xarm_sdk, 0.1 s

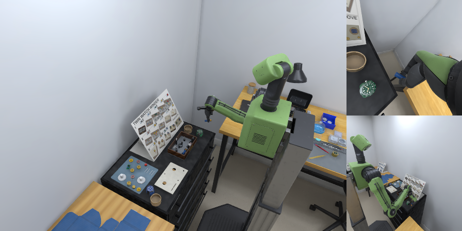R 399 -360 976, -19 8 -98, 42 -89 -16, 2, tips 15 34 124, 16 57 126, 7 45 63, -10 44 55. Base. Camera 65 936 2147, 32 -68 -66, -90 -44 2
arm.set_servo_cartesian([398.7, -360.4, 976.0, -170.9, 7.8, 26.7])
arm.set_gripper_position(21)
arm.move_thumb(15.4, 33.7, 124.5)
arm.move_index(15.8, 57.0, 126.1)
arm.move_middle(6.8, 45.1, 63.0)
arm.move_ring(-9.9, 43.7, 55.2)
base.move(0.0, 0.0, 0.0)

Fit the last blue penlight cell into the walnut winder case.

arm.set_servo_cartesian([406.3, -332.0, 976.1, -167.2, 8.3, 34.7])
arm.set_gripper_position(0)
arm.move_thumb(17.0, 45.5, 121.2)
arm.move_index(17.9, 45.0, 121.5)
